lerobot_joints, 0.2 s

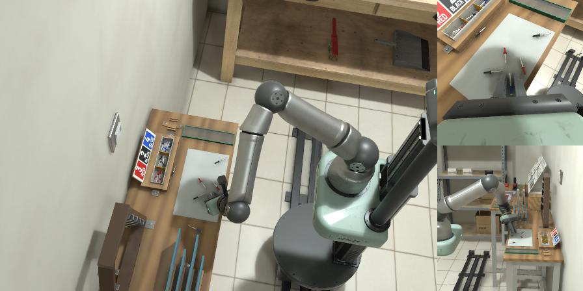R joints 10 57 61 115 90 -88 -30, 497 159 23, 39 -52 -76, -80 -60 0, 16. Torso joints 505. Camera 445 942 1659, 4 -52 -86, -98 -17 6
{"j1.pos": 9.7, "j2.pos": 57.2, "j3.pos": 61.2, "j4.pos": 115.1, "j5.pos": 89.7, "j6.pos": -87.6, "j7.pos": -29.8, "grip.pos": 15, "t1.pos": 504.7}

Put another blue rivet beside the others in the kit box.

{"j1.pos": 9.5, "j2.pos": 57.4, "j3.pos": 61.0, "j4.pos": 115.2, "j5.pos": 89.4, "j6.pos": -87.5, "j7.pos": -29.6, "grip.pos": 15, "t1.pos": 504.8}
